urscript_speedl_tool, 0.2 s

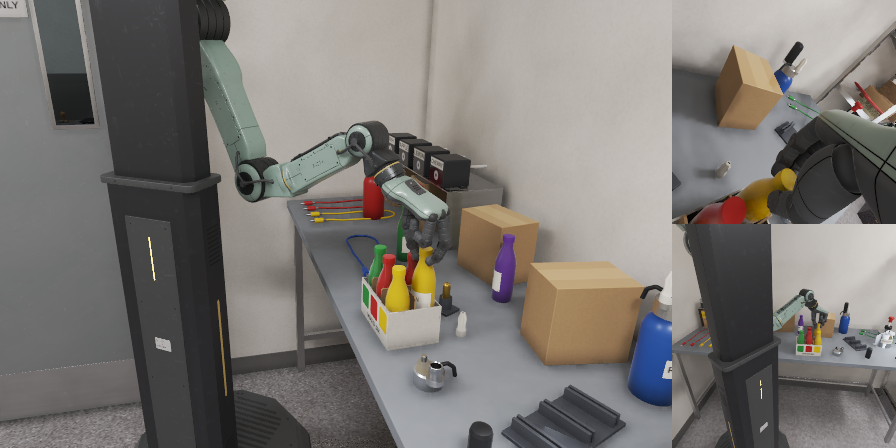R 183 394 929, 4 100 -5, 79 -6 -61, 15, tips 20 39 148, 30 73 150, 8 72 150, -14 51 67. Base. Camera 590, 0 33 94, 100 0 0

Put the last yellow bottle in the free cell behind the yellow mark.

speedl(in_tool([0.003, -0.010, 0.097, -0.02, -0.01, 0.01]), a=5)
rq_move(254)
set_thumb([-0.005, 0.001, 0.000])
set_index([0.000, 0.000, 0.000])
set_middle([0.000, 0.000, 0.000])
set_ring([0.000, 0.000, 0.000])
set_base([0.000, 0.000, 0.00])
